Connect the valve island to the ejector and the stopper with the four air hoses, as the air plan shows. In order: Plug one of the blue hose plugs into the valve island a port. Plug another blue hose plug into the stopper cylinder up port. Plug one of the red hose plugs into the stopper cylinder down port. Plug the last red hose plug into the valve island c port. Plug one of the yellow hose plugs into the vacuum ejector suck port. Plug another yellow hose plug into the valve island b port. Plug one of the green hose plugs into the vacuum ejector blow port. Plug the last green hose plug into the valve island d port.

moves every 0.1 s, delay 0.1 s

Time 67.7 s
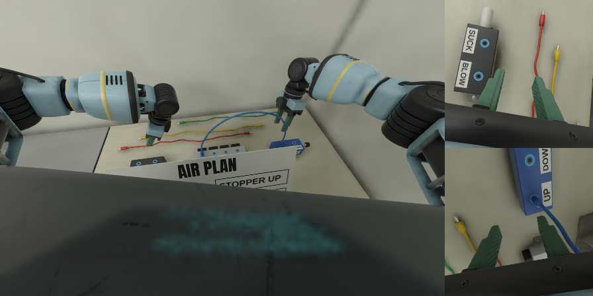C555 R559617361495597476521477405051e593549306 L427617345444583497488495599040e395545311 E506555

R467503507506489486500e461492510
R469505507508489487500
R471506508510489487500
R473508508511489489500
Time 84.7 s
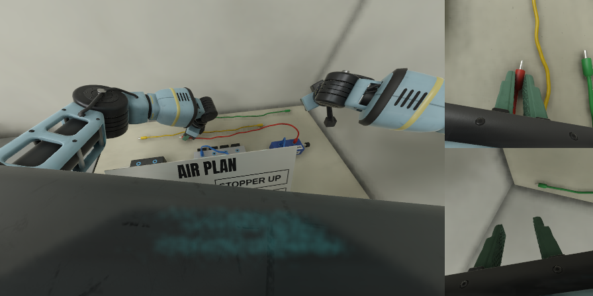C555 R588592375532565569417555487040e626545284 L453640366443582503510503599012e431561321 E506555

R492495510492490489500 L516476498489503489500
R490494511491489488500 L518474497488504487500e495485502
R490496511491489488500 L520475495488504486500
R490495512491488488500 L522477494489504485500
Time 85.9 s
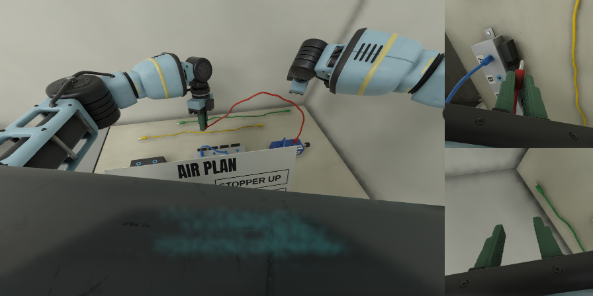C555 R576588390536572559477568431040e606534299 L480616358502594466539530587012e426555321 E506555

R490500513492488488500e479494510 L522497487494502482500
R490501513492488487500 L521499487494502482500
R489501513492487487500 L520501486495501482500
R489503513492487488500 L519503486495501482500
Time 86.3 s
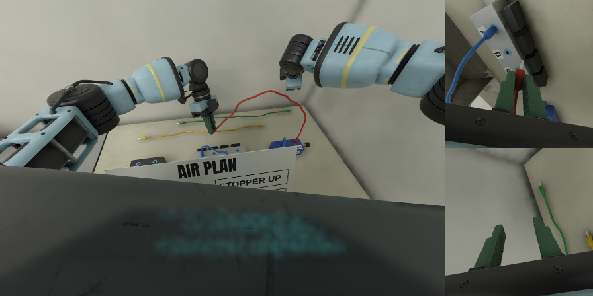C555 R571588395539572557503561421040e597533304 L490615352525587458549526583012e424559320 E506555

R490503513493487488500 L518506486496501481500
R490504513493487488500 L517508486497500481500
R489505514492487488500 L514510487498499482500
R489505514492488488500 L511511487498499482500e488522489
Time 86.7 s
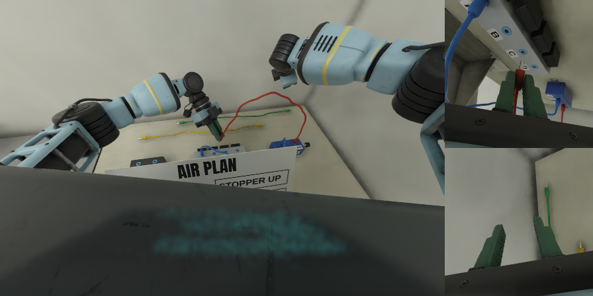C555 R567590401540572557530548418040e588534307 L498619345548574453556515581012e419568317 E506555

R489506514493488487500 L509513488498499483500e489521488
R489506514494487487500 L507512490499499485500
R489507513494488489500 L505509493500499489500
R491507511495490491500 L502506496500499494500
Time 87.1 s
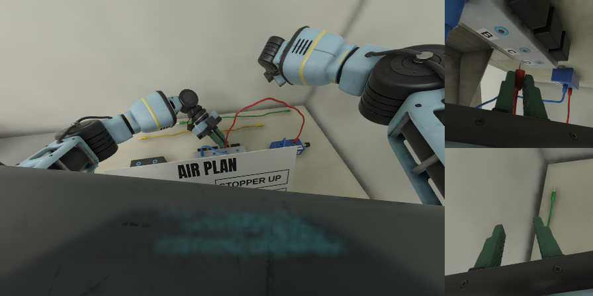C555 R562592408543570557553531421040e576538310 L502624340564560453557503582012e415578312 E506555

R493505508496492493500 L500503498500500497500
R496503505498495495500
R499501503
hold
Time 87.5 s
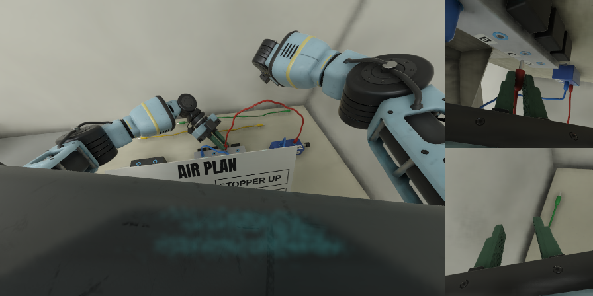C555 R559594411544569558563522426040e568541311 L502625340567557453557500582012e414581310 E506555

R500500500500500500500
hold
hold
L501503501
L502506501
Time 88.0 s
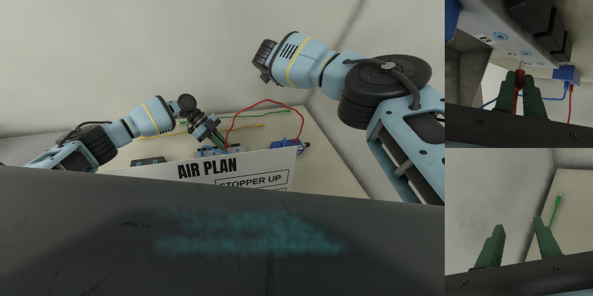C555 R559594411544569558563522426040e568541311 L502625340567557453557500582012e414581310 E506555

L501508501
L500509501
L500508500
L500506500
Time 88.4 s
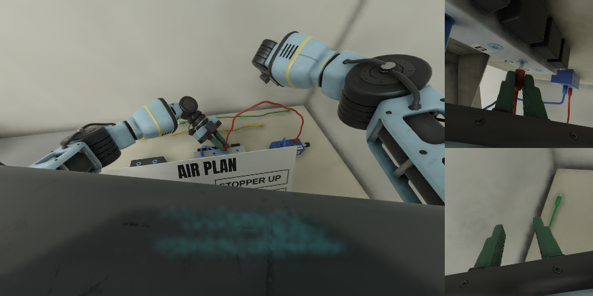C555 R559594411544569558563522426040e568541311 L503629340567557453557500582012e415582310 E506555

hold
hold
hold
hold
L500505500
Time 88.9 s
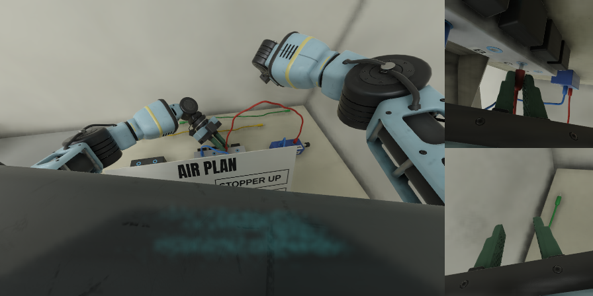C555 R559594411544569558563522426040e568542311 L503629340567557452557500582012e416583310 E506555

L500508500
L500510500
L500510500
L500512500501500501500
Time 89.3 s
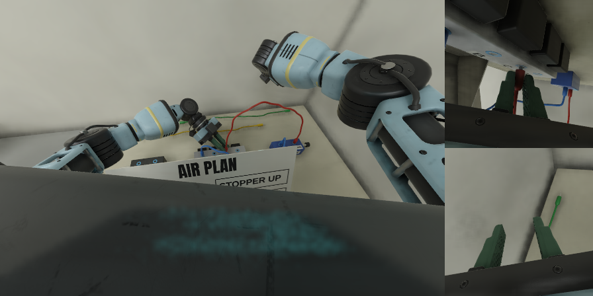C555 R559594411544569558563522426040e568542312 L503630340568556452558500582012e417584310 E506555

L500514501
L500513501
L500511501
hold
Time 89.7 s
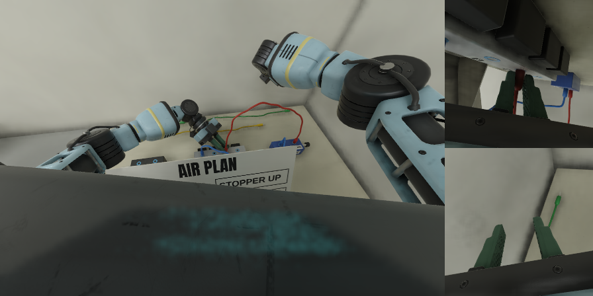C554 R559594411544569558563522426040e568542312 L503632341568556452558500581012e418584310 E506555

hold
L500508500
L500505500
L500502500
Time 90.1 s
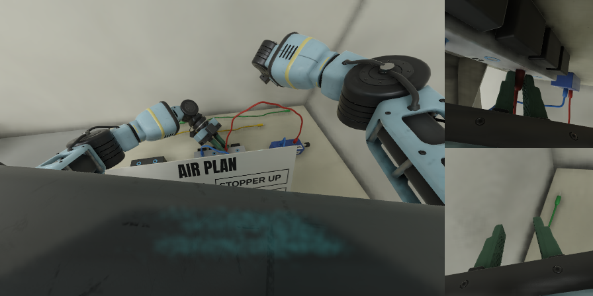C554 R559595411544569557563522426040e568542312 L503632340568556452558500581012e417584310 E506555

L500499500
hold
hold
hold
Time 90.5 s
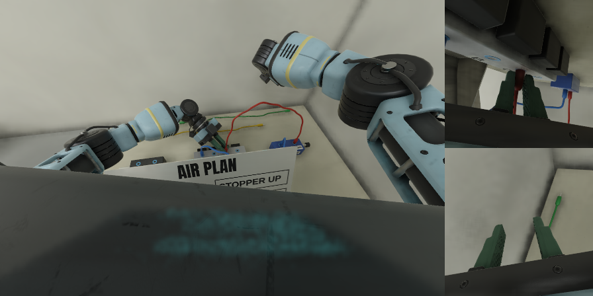C555 R559594411544569558563522426040e568541311 L503632340567557453558500582012e416584309 E506555

hold
hold
L500499500500500499518
hold
hold
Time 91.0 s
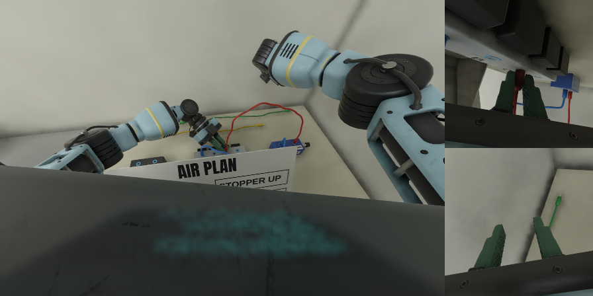C555 R559594411544569558563522426040e568541311 L503632340567557453558500582012e416584309 E506555

L499501500
L497499502
L494494504
L487488508500500502500e494489504
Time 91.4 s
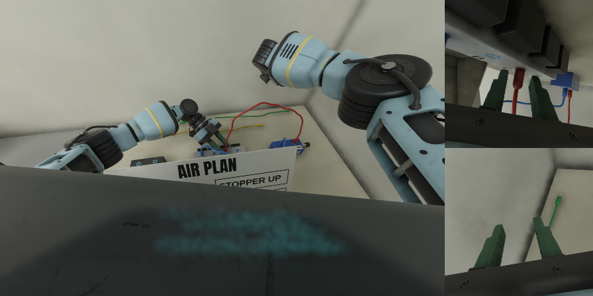C555 R559594411544569558563522426040e568541311 L502631340567557453558500582030e416584309 E506555

L480483512500500504500e491483506
L473481515500500508500e489479507
L468482515500500512500e489477507
L465483514501500515503
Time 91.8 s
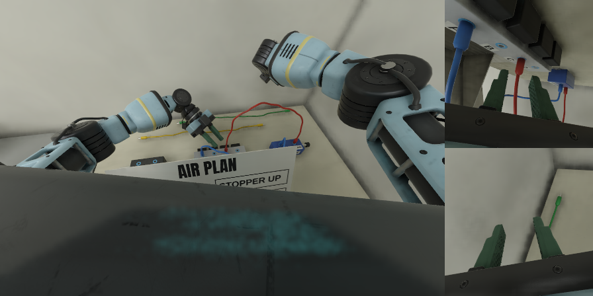C555 R559594411544569558563522426040e568541311 L494624345564561453557503582030e412577312 E506555

L464486513502499518500
L463490512502498519500
L462491511502498519500
L461493510502498519504
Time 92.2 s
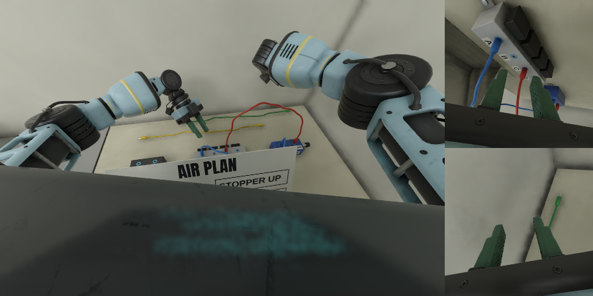C555 R559594411544569558563522426040e568541311 L478617351547576456553516583033e407567314 E506555

L461494510502497519500e492478501
L460496510503496518500
L460497510504496518500
L461499508504496518504
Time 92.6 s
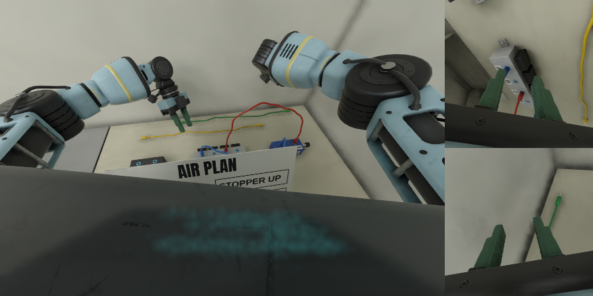C555 R559594411544569558563522426040e568541311 L460614356525588461542526587037e403558314 E506555

L461500508504495518500
L463502508505495518500
L463504507505495518500e493489498
L464504507506494517500
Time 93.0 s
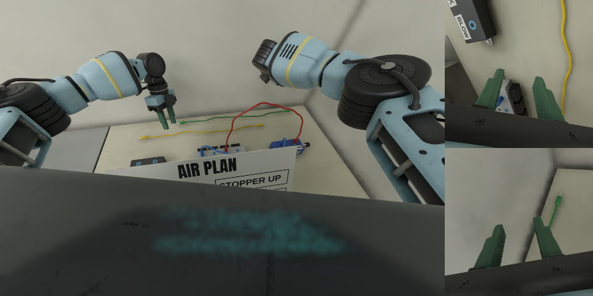C555 R559594411544569558563522426040e568541311 L443614359503594467528531591041e400554313 E506555

L466506506506494517500
L467508506506494517503
L469510506507494517500
L471511505508494516500
